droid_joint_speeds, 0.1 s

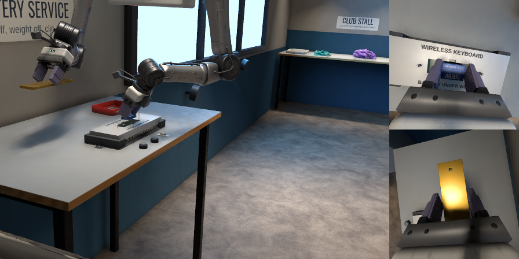R joints 0 16 -25 121 -8 -80 -145, 447 -176 211, 64 -6 -76, -10 -99 0, 54. L joints -10 13 -34 110 32 -79 118, 258 20 85, -6 -51 -86, -99 11 0, 49. Torso joints 609. Base. Camera 1587 646 442, -93 -26 -27, -29 96 5

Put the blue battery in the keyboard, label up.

[0.00, -0.01, 0.00, 0.00, 0.00, 0.00, 0.00, 0.53, 0.06, -0.06, -0.11, -0.06, -0.33, -0.15, 0.15, 0.59, 0.000, 0.000, 0.000, 0.00]
